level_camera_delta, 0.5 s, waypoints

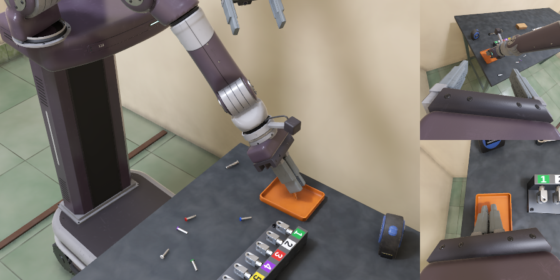R 170 785 830, 54 78 -30, -47 -1 -88, 7. L 100 553 1085, 24 52 -82, -96 0 -28, 94. Camera 1627, 0 63 78, 100 1 0

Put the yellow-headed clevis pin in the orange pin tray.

R491513505500500500499 L500500500500500500500
